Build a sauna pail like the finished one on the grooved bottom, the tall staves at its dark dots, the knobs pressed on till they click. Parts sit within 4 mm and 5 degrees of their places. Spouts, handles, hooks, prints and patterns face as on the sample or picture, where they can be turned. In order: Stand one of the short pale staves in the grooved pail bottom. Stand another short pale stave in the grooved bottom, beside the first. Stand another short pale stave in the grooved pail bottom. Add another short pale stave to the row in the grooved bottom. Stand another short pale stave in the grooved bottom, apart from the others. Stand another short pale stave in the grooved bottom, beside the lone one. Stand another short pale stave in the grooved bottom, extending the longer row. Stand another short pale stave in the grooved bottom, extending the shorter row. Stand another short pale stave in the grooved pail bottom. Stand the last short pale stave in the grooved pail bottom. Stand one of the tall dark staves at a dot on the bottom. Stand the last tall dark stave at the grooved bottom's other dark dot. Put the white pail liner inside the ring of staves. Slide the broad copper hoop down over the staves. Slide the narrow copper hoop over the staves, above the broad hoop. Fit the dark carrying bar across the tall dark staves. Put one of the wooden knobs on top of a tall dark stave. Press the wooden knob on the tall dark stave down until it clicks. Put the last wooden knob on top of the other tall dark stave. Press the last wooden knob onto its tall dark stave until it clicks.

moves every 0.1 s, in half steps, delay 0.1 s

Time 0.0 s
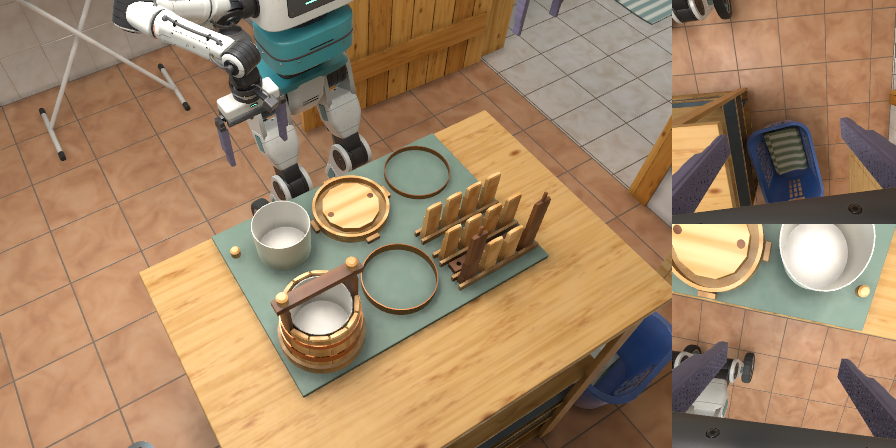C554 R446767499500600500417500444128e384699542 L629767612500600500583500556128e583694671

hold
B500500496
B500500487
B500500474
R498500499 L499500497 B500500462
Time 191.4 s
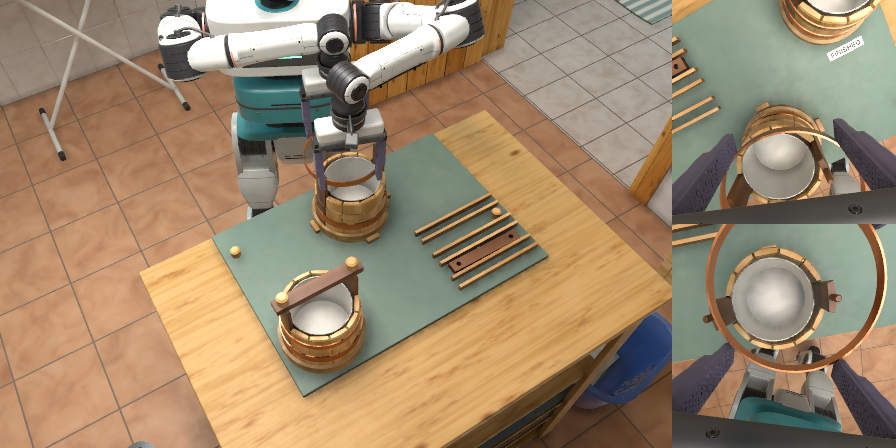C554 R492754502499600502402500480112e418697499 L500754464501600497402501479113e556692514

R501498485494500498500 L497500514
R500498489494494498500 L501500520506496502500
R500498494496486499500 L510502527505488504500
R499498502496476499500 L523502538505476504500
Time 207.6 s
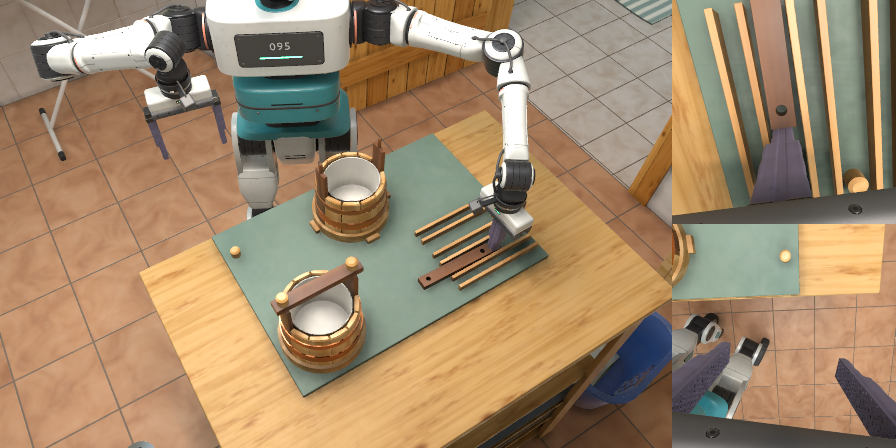C554 R412755491500600500406500467122e344710516 L585813458500600500451500587000e586726531

L468500482
L475500487
L481498489
L491488495
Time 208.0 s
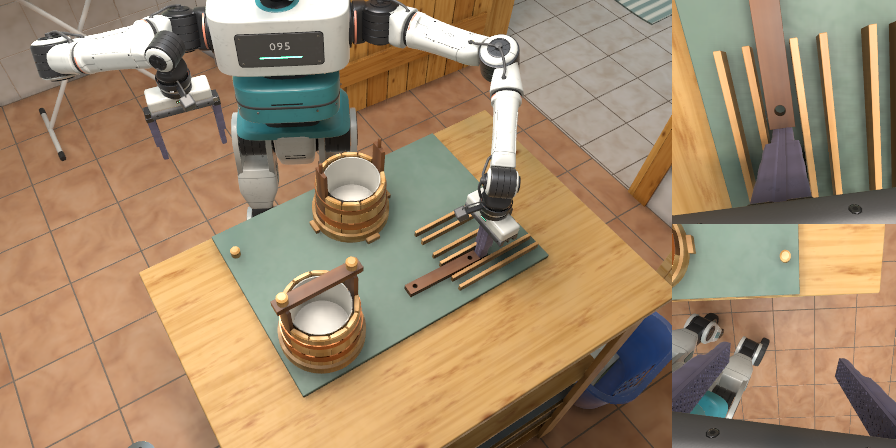C554 R412755491500600500406500466122e344710516 L577813454500600500451500587000e583726526

L498478499500500500540
L498466499500500500540
L491460495500500500540
L472472484500500500536
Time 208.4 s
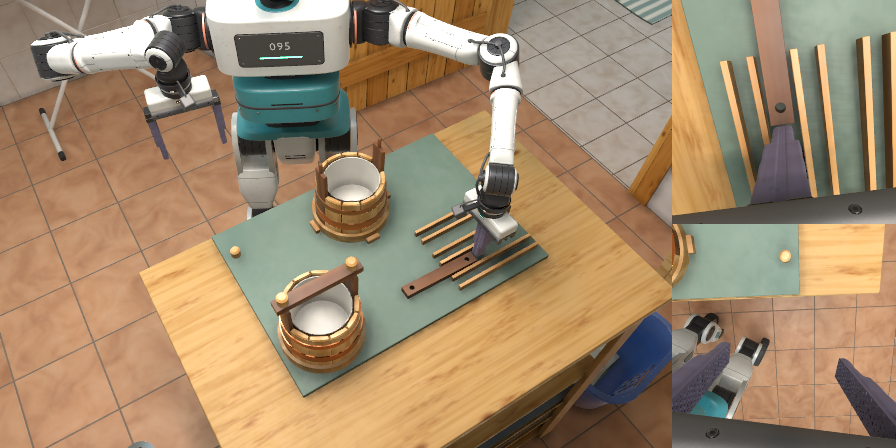C554 R412755491500600500406500466122e344710516 L576809453500600500451500587006e583724526

L449490471e474488467
L433500461
L426502458
L429504462
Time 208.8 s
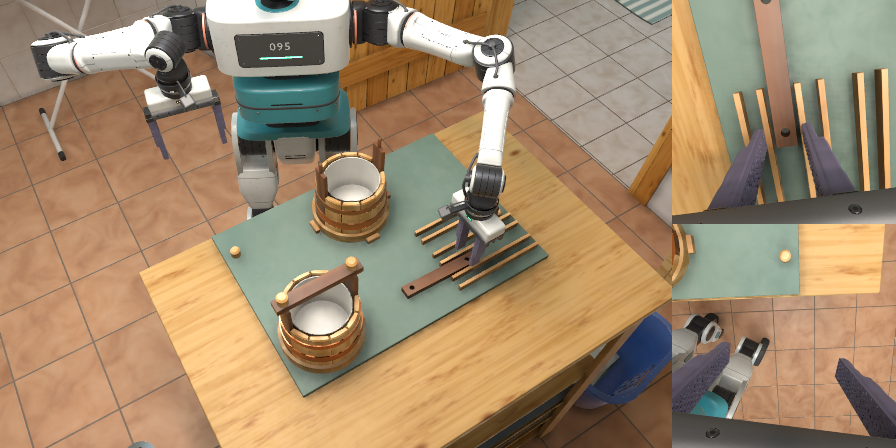C554 R412755491500600500406500467122e344710516 L565805447500600500451500587042e578722520

L440504466
L461508478
L481510489
L493506495
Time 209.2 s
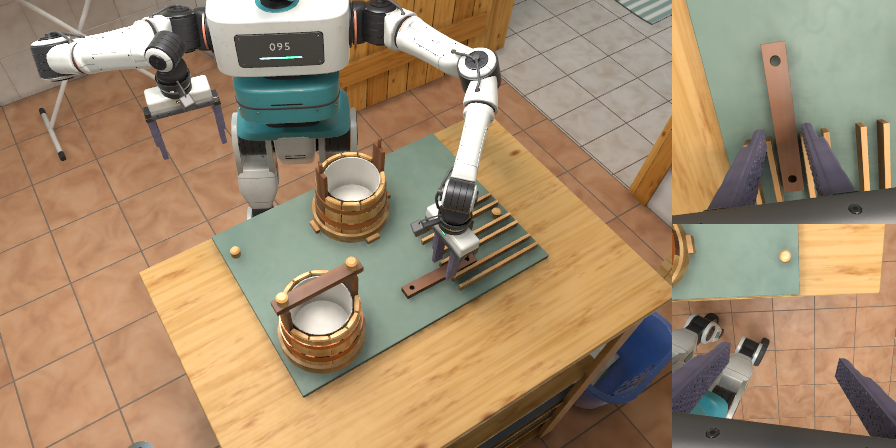C554 R412755491500600500406500467122e344710516 L553806440500600500451500587042e570723512

hold
hold
L498508499
L494516498
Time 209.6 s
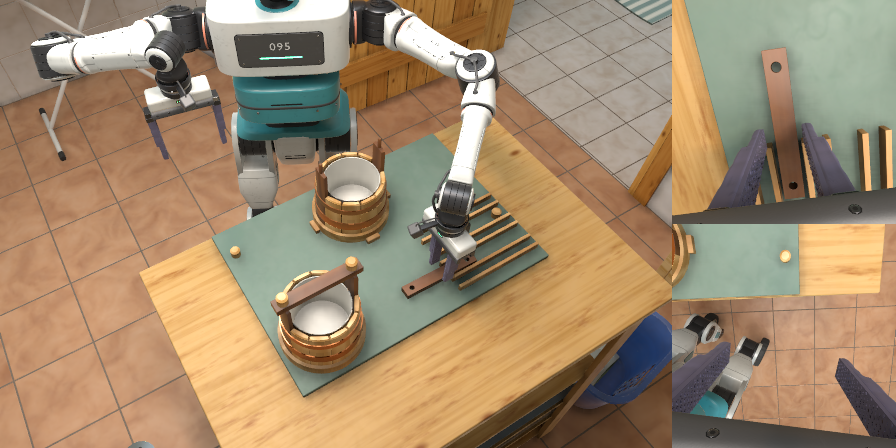C554 R412755491500600500406500466122e344710516 L552807440500600500451500587042e569723511

L491524497
L491528497500502500500
L494526498
L498520499
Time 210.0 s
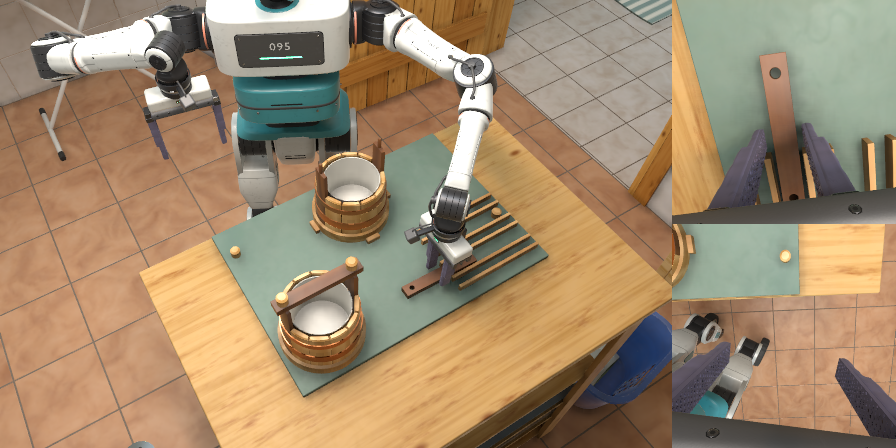C554 R412755491500600500406500467122e344710516 L550812439500600500451500587042e568725510

L500510500
hold
hold
L500500500500500500460
L500500500500500500460
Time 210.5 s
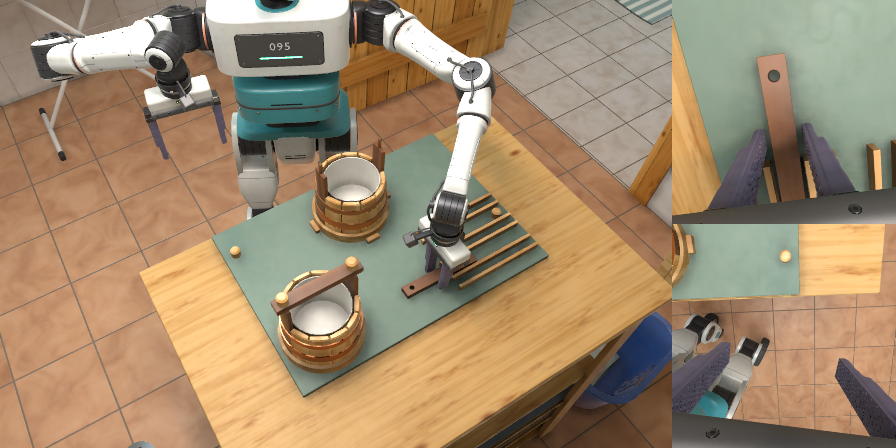C554 R412755491500600500406500467122e344710516 L550815439500600500451500587042e567727509

L500500500500500500460
hold
L500500500500500500466
hold
L500496500
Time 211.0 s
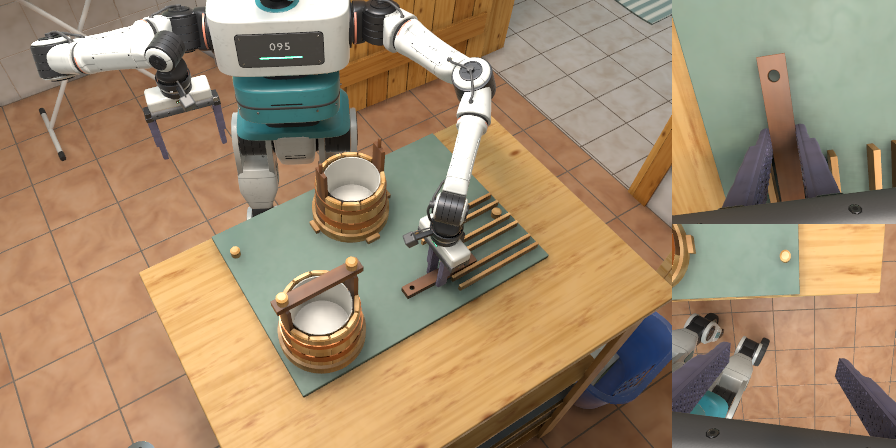C554 R412755491500600500406500467122e344710516 L550815439500600500452500587027e567727509

L500488500
L500476500
L500464500
L498464499
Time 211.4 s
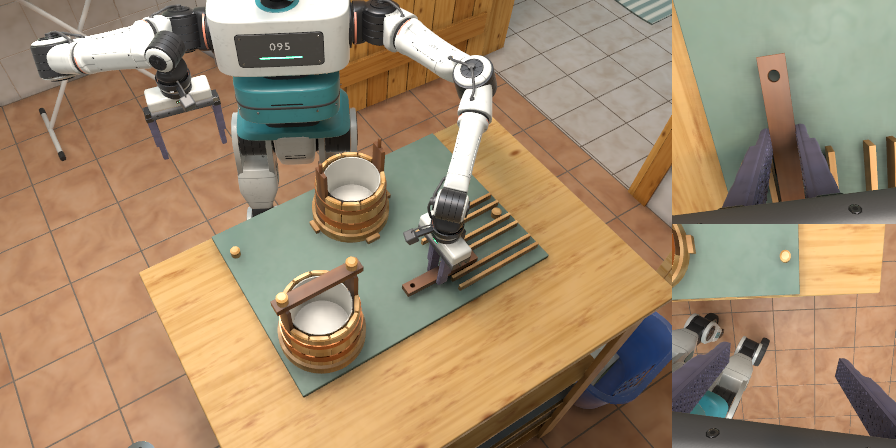C554 R412755491500600500406500467122e344710516 L550812439500600500451500587027e568726510

L498474499
L500484500
hold
hold
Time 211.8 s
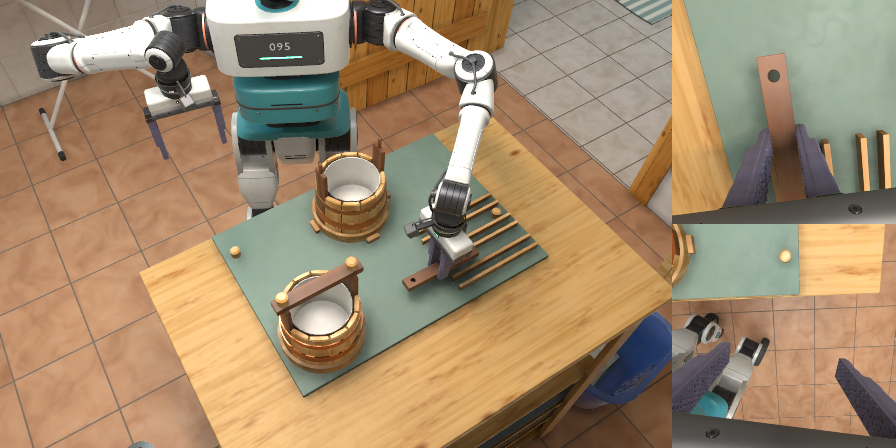C554 R412755491500600500406500467122e344710516 L550806439500600500451500587027e568723510

L500500500
hold
L500492500
L500480500
L500458500e501478504
L500432500e498462506
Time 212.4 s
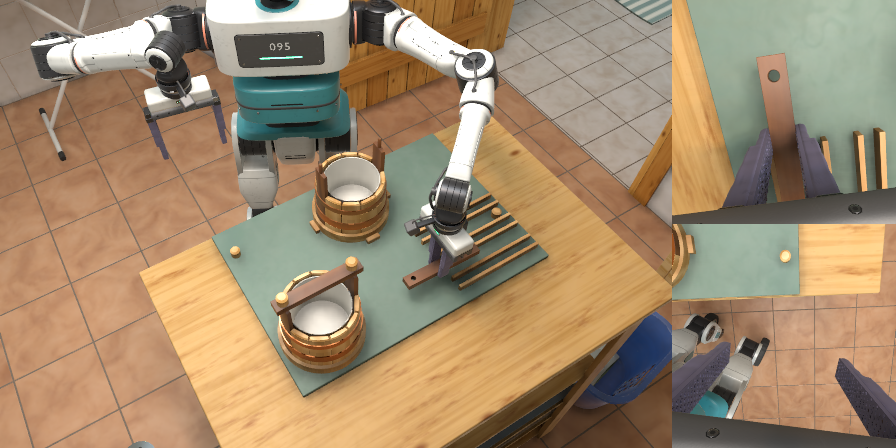C554 R412755491500600500406500466122e344710516 L550804439500600500452500587027e568722510

L499408502
L497392501
L493384508
L481384517
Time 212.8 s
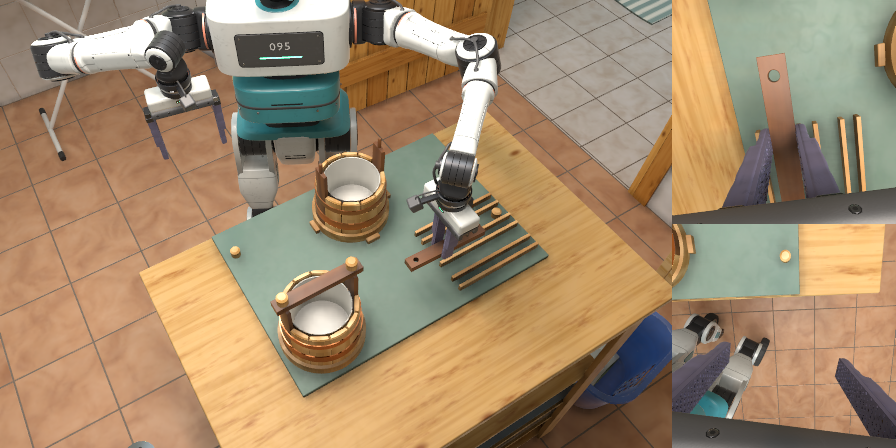C554 R412755491500600500406500466122e344710516 L549781439500600500451500587027e568713512

L467392533
L451406548
L437428564
L424452575e511466529
